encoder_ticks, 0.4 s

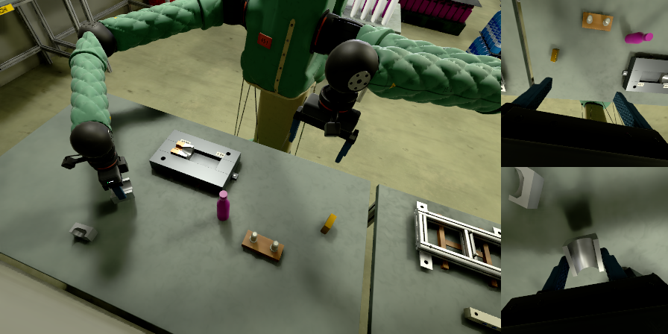R joints 83 34 -84 86 -96 91 -92, 890 -141 82, 0 0 -100, -60 -80 0, 56. L joints 118 64 -100 118 108 -98 55, 641 331 326, 0 0 -100, 0 -100 0, 110. Torso joints 640. Base. Camera 1098 354 763, -57 -23 -79, -48 87 9
2992,2430,1096,3021,951,3089,1003,56,3389,2773,915,3393,3273,938,2671,110,640,0,0,2048

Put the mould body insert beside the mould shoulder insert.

3007,2452,1117,3158,971,3130,1296,46,3388,2773,915,3392,3273,938,2670,110,640,0,0,2048
